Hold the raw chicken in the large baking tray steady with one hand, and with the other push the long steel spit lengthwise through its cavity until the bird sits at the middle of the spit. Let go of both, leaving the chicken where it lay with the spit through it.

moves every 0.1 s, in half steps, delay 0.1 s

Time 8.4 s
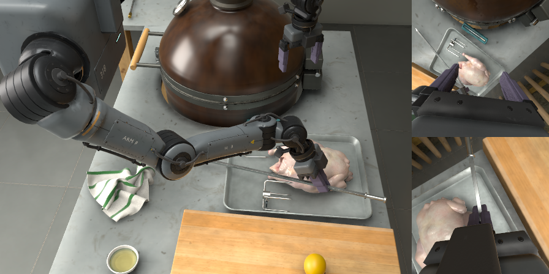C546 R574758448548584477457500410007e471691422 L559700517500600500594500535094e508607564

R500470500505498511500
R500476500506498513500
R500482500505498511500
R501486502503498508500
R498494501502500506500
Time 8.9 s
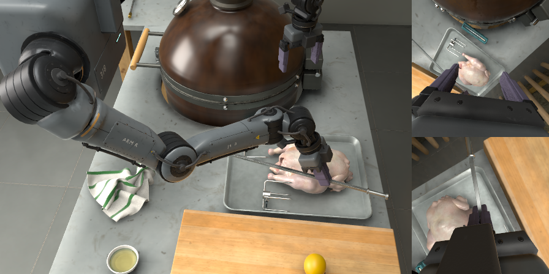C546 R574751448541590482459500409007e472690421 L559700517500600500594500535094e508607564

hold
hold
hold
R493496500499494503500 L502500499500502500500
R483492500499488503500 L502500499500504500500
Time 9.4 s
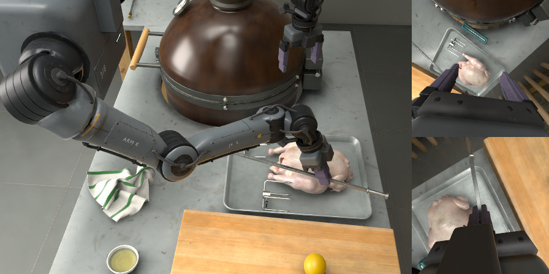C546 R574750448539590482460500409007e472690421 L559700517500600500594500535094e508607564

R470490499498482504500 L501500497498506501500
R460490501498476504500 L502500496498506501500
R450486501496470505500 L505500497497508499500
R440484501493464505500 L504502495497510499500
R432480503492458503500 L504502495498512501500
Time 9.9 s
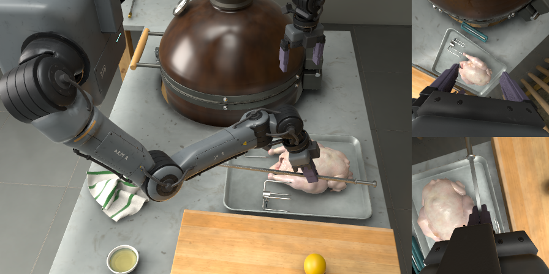C546 R563747448540591489483496402007e464698413 L560700516500600498596501529094e508607563

R423480505492454503500 L504504495498514501500
R419486505491450504500 L505504494496516501500
R420494507490450502500 L505504494496516501500
R422498510492450498500 L507504495497516499500
R420500511492450498500 L505506494497516499500
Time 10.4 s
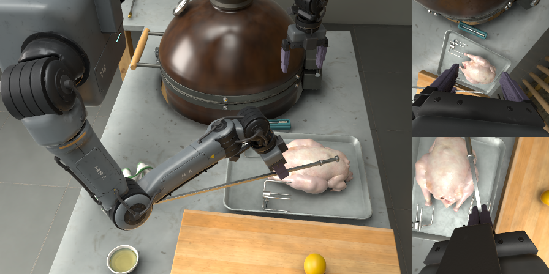C546 R541743450543590501531487406007e446706400 L561701515498600496599502514094e509607562

R419502513492450498500 L505508494497516502500
R421500516491450497500 L507508495497516502500
R421500516492450496500 L505510494496518501500
R422500518492452496500 L505510494496518501500
R422500520494452495500 L505512494496516501500
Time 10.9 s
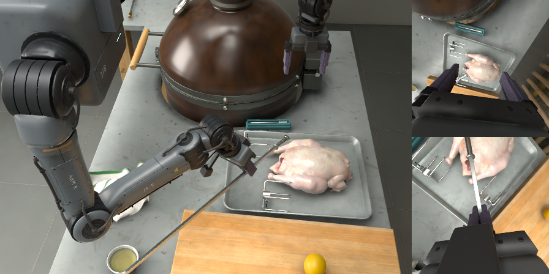C546 R519743454543589517572478434007e423710395 L563704513496600493600503497094e510608561

R423498519493450493500 L507512493497516499500
R422500520493450493500 L505512494497516499500
R424500524495452493500e445490487 L505512494496516501500
R423498526497452492500e448488492 L505514494497516502500
R425498525497450492500e446490503 L505516494496518501500
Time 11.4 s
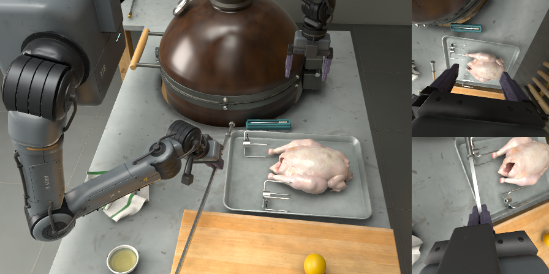C546 R497743460538586534592469477007e403708395 L565707511494599490598504482094e511610558

R423500529497450492500e451490510 L504518495496518501500
R424498531497450492500e461490500 L507516495497516499500
R426496530497450492500e474492494 L507518493497516499500
R426500530497450492500e482496495 L505520494496516501500
R425500535497452495500e491500508 L504520495497516502500
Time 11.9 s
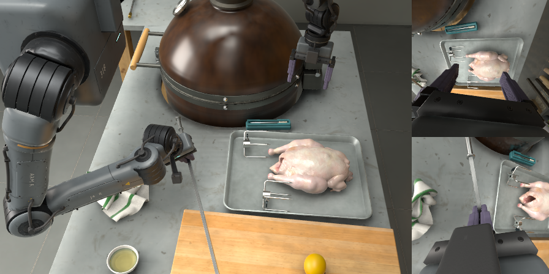C546 R475743469524584549589460524007e391705396 L566712509492599488594504465094e513612555

R424498538496452498500e504506524 L505520494496516501500
R424498538497450499500e522512521 L507520493496518501500
R425500540497450499500e545518498 L505524497498516501500
R427506539496450498500e563518478 L505524494497516499500
R427514539496450498500e571516473 L505524494496516501500e506524488
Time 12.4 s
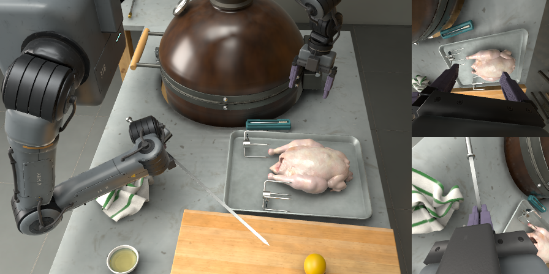C546 R453743479501584554566459563007e395706398 L567718508488598486587503451094e515616550

R425518542497448499500e582514477 L507524495496516501500e506526484
R427518546500450500500e593512484 L505526494496516501500e506522481
R435516540500454500500e590508493 L505528494497518499500e505526479
R444514532499460498500e581502507 L504528495497518499500e505530479
R454510529499468498500e565500516 L504526495496514501500
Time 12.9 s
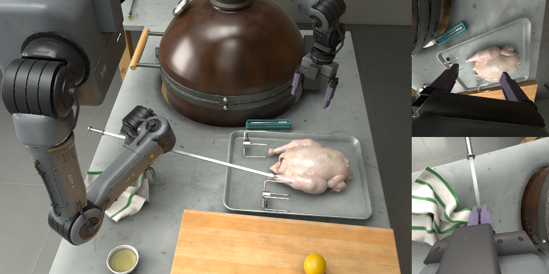C546 R433748491476584549530459586007e418710394 L569726506485598485577502436094e517623545

R464508525499474498500e550500519 L505526497496514501500
R473506521499482498500e535498519 L505524497498512501500
R482508513499488498500e525498512 L504520495498510501500
R492518506500494500500e521498495 L502518496497510499500e501522484
R498532501500498500500e522496480 L503514498499508498500e500522490
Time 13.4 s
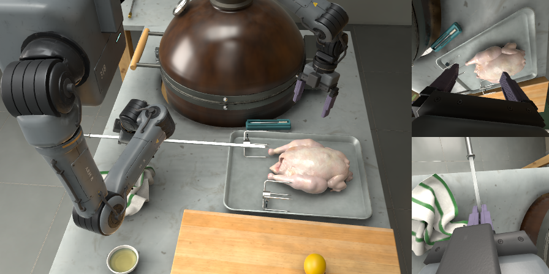C546 R425751496466584542512459591007e430709398 L570732505482597484569501427094e518628539

R502544499500498500500e525494476 L501510497500506500500
R502546499e521494478 L501508497
R504544499502500499500e510496483
R503536501503500501500
R503526501
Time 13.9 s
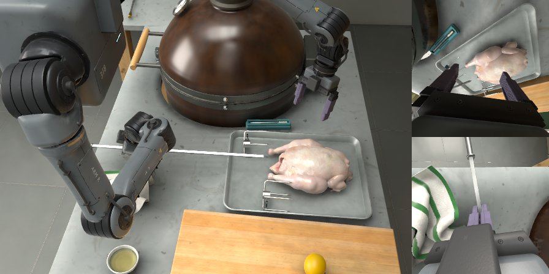C546 R425763496463583542511459591007e436708394 L570735505481597484566500425094e518632537

R502516499499502498500
hold
hold
R503500501499500496500
hold
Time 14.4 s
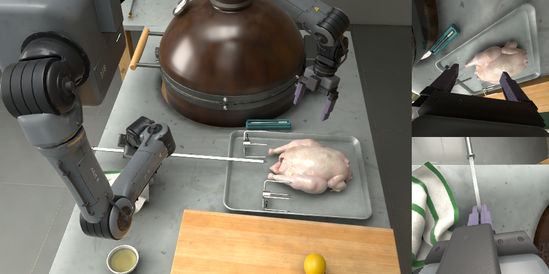C546 R425766496463583542512459591007e435708393 L570735505481597484566500425094e518632537

R500498500
R500498500501500497500 L502500499500502500500
R502500499 L503504491501508497500
L505510482502516492500
R503500498 L506514474504522488500
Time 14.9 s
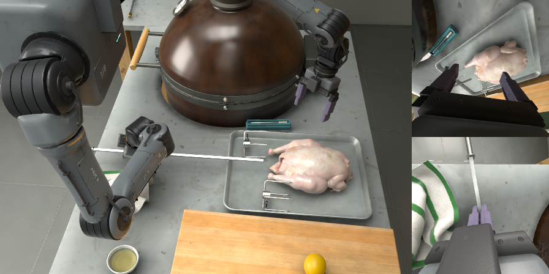C546 R425767496464583542511459591007e435708393 L571735503483597485563499422094e518632536

R503502501499500496500 L509516467504526485500
L509518464504530485500e500512476
R502500499 L508518465504530485500
R502502499 L509518464504528485500
R502502499 L511518463506530484500
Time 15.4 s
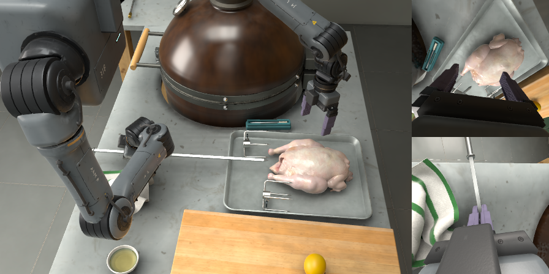C546 R425767496465584542511459591007e435708393 L573740494493599492540495408094e518634530

R502500499 L512518465506530484500e497516478
R502500499 L510518466504528485500
R503500501 L509518467504528485500
R504500499 L511516463504530485500e495512479
R503502498 L510516462504530485500e495514479
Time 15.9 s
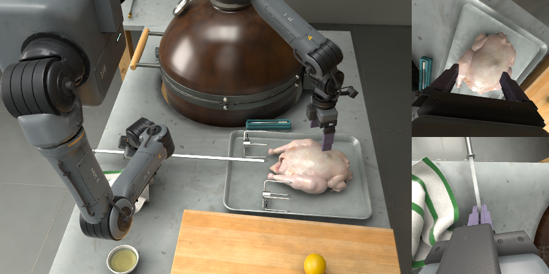C546 R426768496465584542511459591007e435708393 L576745484506600497511496401094e518637523

R502502499 L509516464504528485500
L509514472504524488500
R503500501499502496500 L507510478503518491500
L504504488
L501502497501502497500
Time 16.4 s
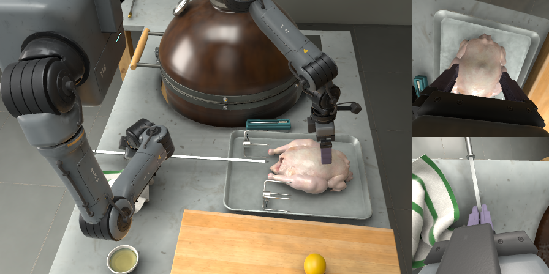C546 R426769496466584542511460591007e435708393 L578749476517599498489500401094e517639517

hold
hold
L499516498
L499532498e491538494
L499538498e489540488
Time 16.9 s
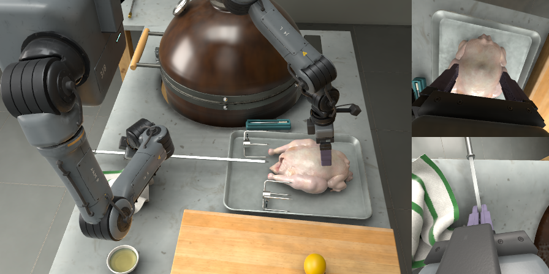C546 R426769496466584542511460591007e435708393 L578752476518598498488500401094e516643516

L501536502
L501528502
L500520500
L500512500
L498510501500500500484
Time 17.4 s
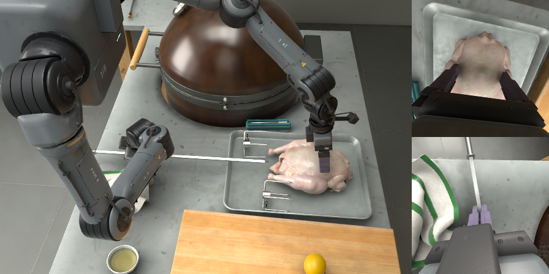C546 R426769496466584542511459591007e435708393 L578758476517598498488500401094e515648513

hold
L498508501
hold
hold
hold
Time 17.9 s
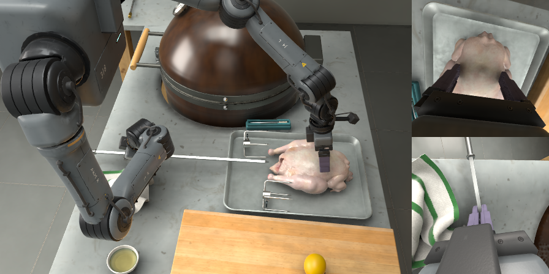C546 R426769496466584542511459591007e435708392 L579757476517599499488501401083e515648513

hold
hold
hold
L498512501499500498506
hold
hold
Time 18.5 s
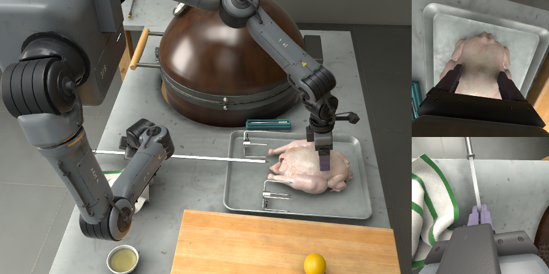C546 R426769496466584542511459591007e435708392 L579757476517598498488500401082e515648513

hold
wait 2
R512498496
R528500495497500499500
R544500494494500499500
R551498493
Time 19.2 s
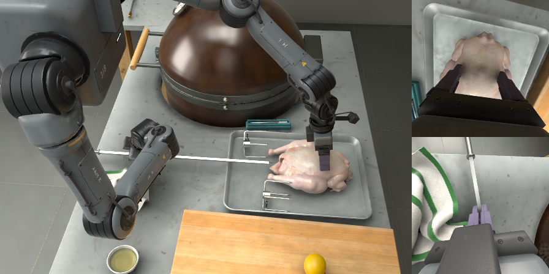C546 R430769495465584541512461591007e437708393 L579757476517598498488500401082e515648513

R560496492493500497500
R568496489492500498500
R574496490493500497500e566478515
R575496489493500497500e582468509
R577496488493500497500e585462510
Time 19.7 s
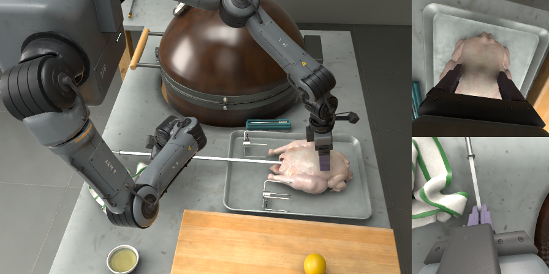C546 R449768493464586536512466593007e450704398 L579757476517598498488500401082e515648513

R574498490493500497500e581458512
R569498491492500496500e576454511
R564498490493500497500e561460514
R556498490493500497500e546466514
R548498491e538470513
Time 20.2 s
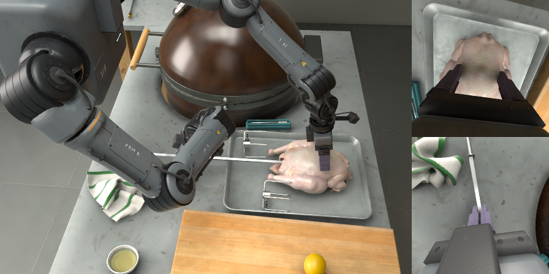C546 R468768490463588530512473595007e471693401 L579757476517598498488500401082e515648513

R538498495498500497500e528478512
R531500496498500497500e518486512
R516500499498502497500e510494508
hold
R499498498
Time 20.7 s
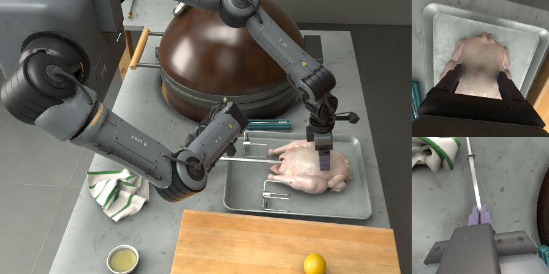C546 R476768489464589528512475596007e477688404 L579757476517598498488500401082e515648513

hold
R503500498
R515502497498500494500
R529504497496502491500
R550504495493504486500
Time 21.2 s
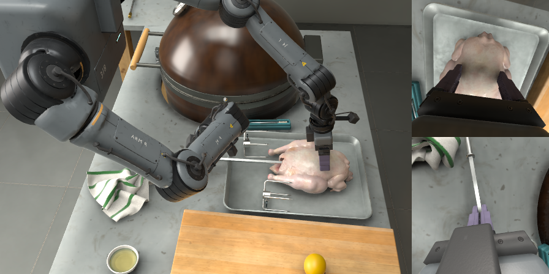C546 R479769489466590527512476596008e478687404 L579757476517598498488500401082e515648513

R568502489489504481500
R580500489488504479500
R584500491487506477500
R585500490487504477500
R584498488487504477500
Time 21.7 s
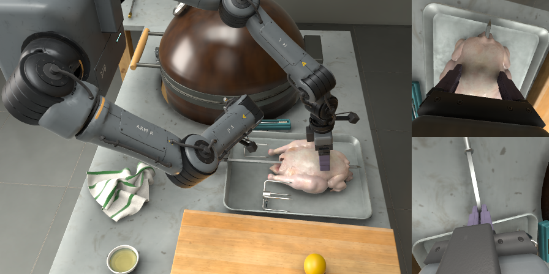C546 R498769486480596518512484598008e484681409 L579757476517598498488500401082e515648513

R586498487487504477500
R595500485486504473500
R601502484485502471500 L486516500502500503510
R596500484486502473500
R575500489487504477500
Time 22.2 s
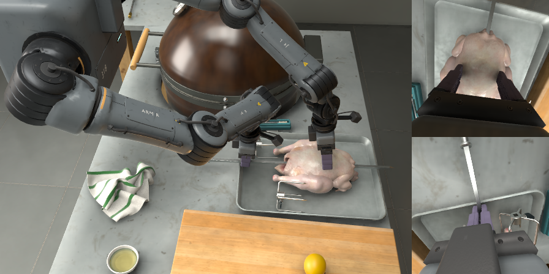C546 R522769483498600507512494599008e489673418 L580757476519598499488501401078e514648512

R568500489488502479500
R553502495493500483500 L490512500498500501490
R535504495494502487500
R518504497
hold
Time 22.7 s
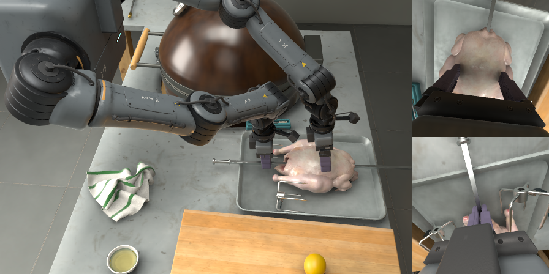C546 R537770481511599498512500599008e489668429 L579758476519598499488501401087e515648513

hold
hold
hold
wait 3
R497502499
hold
